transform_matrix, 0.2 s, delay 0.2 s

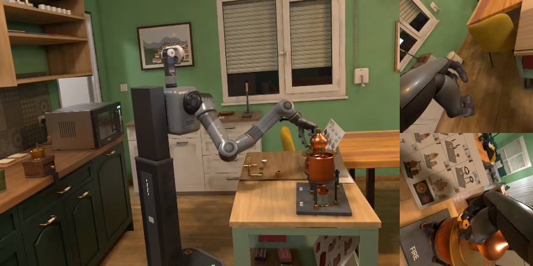R 381 -645 1009, -18 -31 -93, 89 -47 -1, 21, tips 17 26 124, 25 62 125, 6 63 125, -14 43 56. L 521 352 1056, 0 0 -100, -100 9 0, 17, tips 17 -23 108, 26 -69 109, 6 -44 75, -13 -40 67. Base. Camera -1166 -1653 1464, 63 75 -20, 75 -65 -8
right matrix: 0.431 0.885 -0.176 0.381 0.829 -0.465 -0.310 -0.645 -0.356 -0.012 -0.934 1.009; gripper: 0.021; thumb: 0.017 0.026 0.124; index: 0.025 0.062 0.125; middle: 0.006 0.063 0.125; ring: -0.014 0.043 0.056
left matrix: -0.086 -0.996 -0.003 0.521 -0.996 0.086 0.002 0.352 -0.001 0.003 -1.000 1.056; gripper: 0.017; thumb: 0.017 -0.023 0.108; index: 0.026 -0.069 0.109; middle: 0.006 -0.044 0.075; ring: -0.013 -0.040 0.067
base: 0.000 0.000 0.000

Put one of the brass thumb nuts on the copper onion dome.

right matrix: 0.735 0.509 -0.447 0.382 0.440 -0.860 -0.257 -0.647 -0.515 -0.007 -0.857 1.008; gripper: 0.017; thumb: 0.017 0.026 0.123; index: 0.025 0.060 0.124; middle: 0.006 0.059 0.123; ring: -0.013 0.042 0.057
left matrix: -0.089 -0.996 -0.002 0.521 -0.996 0.089 0.002 0.351 -0.002 0.002 -1.000 1.056; ring: -0.013 -0.040 0.066
base: 0.000 0.000 -0.001
